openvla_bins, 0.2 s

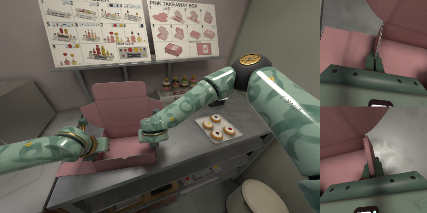R -34 153 505, -8 42 90, 99 -8 12, 9. L -250 179 465, -8 39 92, 99 -9 13, 2. Base. Head -18 35. Camera 443, 0 -82 -57

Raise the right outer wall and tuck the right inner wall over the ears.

133 124 134 128 118 121 0 136 129 127 127 119 122 7 128 128 128 128 128
